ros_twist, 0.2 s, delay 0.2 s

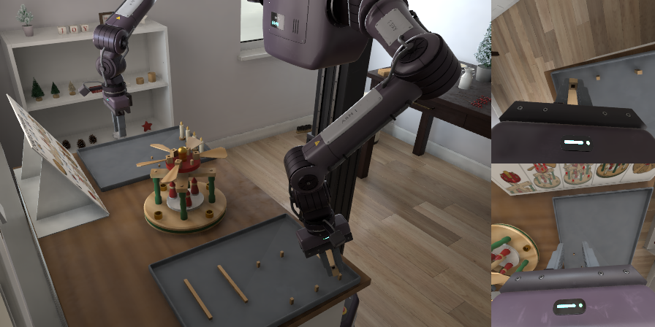R 535 -297 170, 0 0 -100, -1 -100 0, 34. L 303 432 57, -25 23 -94, 89 -34 -31, 15. Base. Camera 884 911 747, -49 -71 -50, -83 56 2

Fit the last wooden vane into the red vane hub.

right_twist: {linear: {x: 0.000, y: 0.000, z: 0.000}, angular: {x: 0.00, y: 0.00, z: 0.00}}
right_gripper: {position: 0.034}
left_twist: {linear: {x: 0.043, y: -0.114, z: 0.052}, angular: {x: -0.09, y: -0.06, z: -0.68}}
left_gripper: {position: 0.001}
cmd_vel: {linear: {x: 0.000, y: 0.000}, angular: {z: 0.00}}
